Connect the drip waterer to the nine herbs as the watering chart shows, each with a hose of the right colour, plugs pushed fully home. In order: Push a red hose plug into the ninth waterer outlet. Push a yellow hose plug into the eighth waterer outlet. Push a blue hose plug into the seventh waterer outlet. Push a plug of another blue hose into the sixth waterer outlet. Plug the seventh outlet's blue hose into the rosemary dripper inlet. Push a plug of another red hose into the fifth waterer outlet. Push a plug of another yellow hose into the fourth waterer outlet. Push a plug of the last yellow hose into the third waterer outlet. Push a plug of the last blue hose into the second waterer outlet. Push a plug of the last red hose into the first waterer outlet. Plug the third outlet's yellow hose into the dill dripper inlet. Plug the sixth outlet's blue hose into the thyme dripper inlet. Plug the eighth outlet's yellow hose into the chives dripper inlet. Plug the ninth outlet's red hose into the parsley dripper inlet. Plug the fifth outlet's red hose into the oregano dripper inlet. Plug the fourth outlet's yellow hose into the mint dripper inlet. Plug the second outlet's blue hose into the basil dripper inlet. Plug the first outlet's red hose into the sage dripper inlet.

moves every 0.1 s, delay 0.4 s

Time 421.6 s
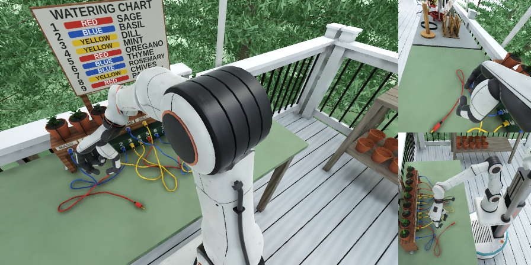C544 R421643341509596472400509497010t524544655i525589656m509562605r486557594l469555585e507536292 E467544

R511521494494472499500
R510521494494472498500
R510521494495472497500
R509521494495473497500
R508525495495476497500
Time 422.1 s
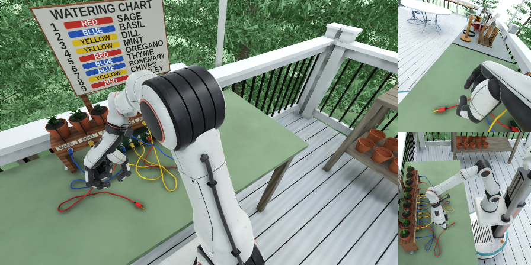C544 R428652338522594474413507452010t524544655i525589656m509562605r486557594l469555585e496542306 E467544

R505532496496479496500
R503528497497486497500
R502513498
R502501499500499500500
hold
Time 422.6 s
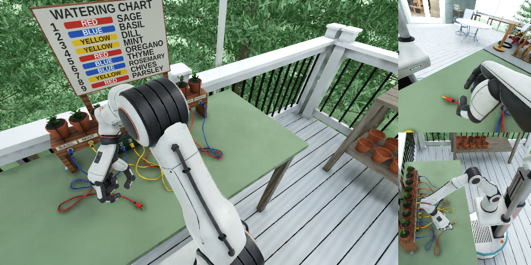C544 R433664335535592480449501414010t524544655i525589656m509562605r486557594l469555585e482553316 E467544

hold
R510505497500504500500
R519510494500508500500
R523511494500509500500
R521510494501508500500
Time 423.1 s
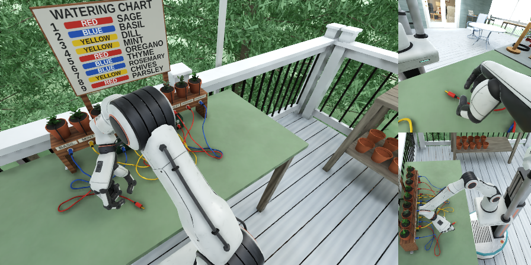C544 R434673334541590484464499407010t524544655i525589656m509562605r486557594l469555585e477558318 E467544

R513511496500505500500
R505512498
R501510500
R500507500
R500504500
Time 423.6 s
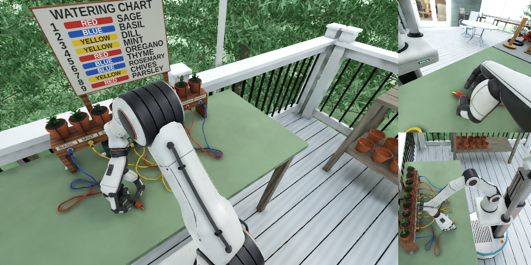C544 R442677332540590479454500411010t524544655i525589656m509562605r486557594l469555585e482555318 E467544

hold
hold
Rt499502500i500498500
Rt499504500i500496500
Ri500496500
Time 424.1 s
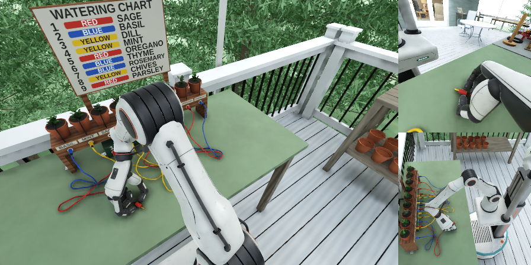C544 R443682331539589478451500413010t525544654i525589656m509562605r486557594l469555585e481557320 E467544

Rt500503500i501495500
Rt500503500i501495500
hold
Rt499503500i500495500
Rt499503500i500495500
Rt500499500i499500500
R502500499t500501499i500499498m500500498r500501498l501500498
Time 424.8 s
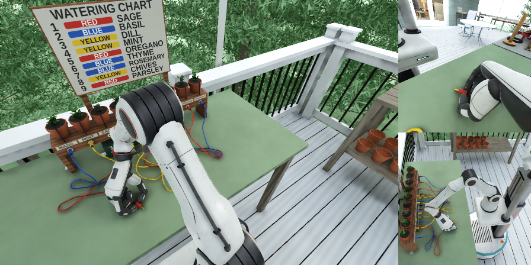C544 R443683332539590478452500413004t525548654i526584656m509562605r486557594l469555585e481556320 E467544

Rt500502499i500498498m500499495r500500496l501501496
Rt500503499i501496499r500500496
Rm500500495r500500496l501501496
Ri500498499m500500495r500500496l501501497
Rt500502500i500499500m500500496r500501496l500501497
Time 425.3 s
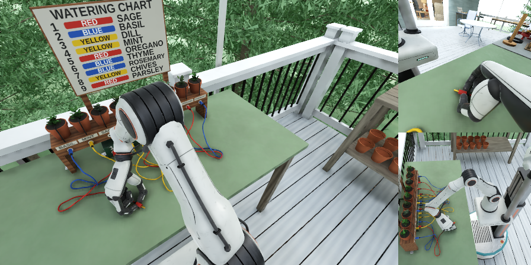C544 R443683331539590478452500413001t525549654i526581656m509562605r486557593l470555584e481556320 E467544

R501499500t500503499i500498499m500501498
R501495500t501506498i501495497m500501499r499502498
R501491499t501510496i502491495m500501498r499502498l500500498
R501488499i502490495m500501496r500501497l500501497
R501486500501502500500t501510496m500500496r500501496l500501497
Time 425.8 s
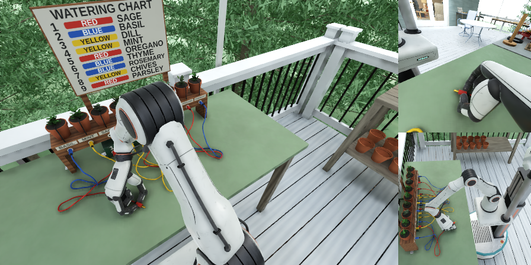C544 R444683331539589478452500412000t525550654i526580656m509561597r486557587l470557578e481556320 E467544

R501482501502512501500m500501496l500501497
R502479501504522502500r500501497
R502479503505525502500t502511495i502489495r500502498
R500479504505526501500t502513494i502487493m500500499
R499479505504527501500t502516493i503485492
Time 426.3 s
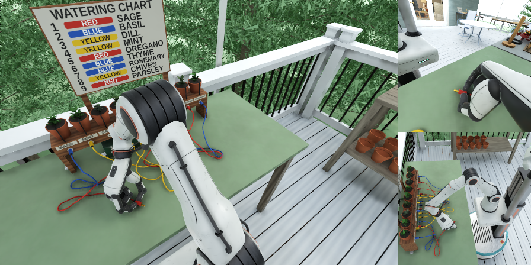C544 R444679331539590478451500413000t525551654i526579656m509563593r486559583l469558575e483554318 E467544

R500479506505526501500t502518491i503483490
R500479507505526500500t503520490i503481489
R499479507504527500500t503523487i499479487
R498479507504526500500t505523487
R499479507504526499500i502480487
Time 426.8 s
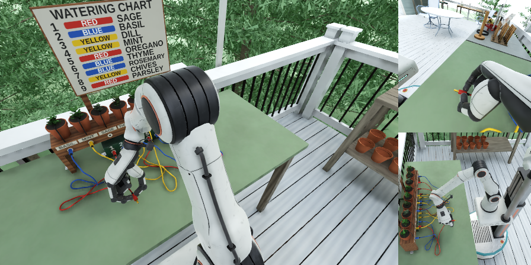C544 R442667333525592471417505445000t525551654i527579656m509564589r486561579l469559572e498543308 E467544

R498480506504526499500
R498480506503526499500
R498479507503526499500
R498480507503526499500
R497482508502526500500
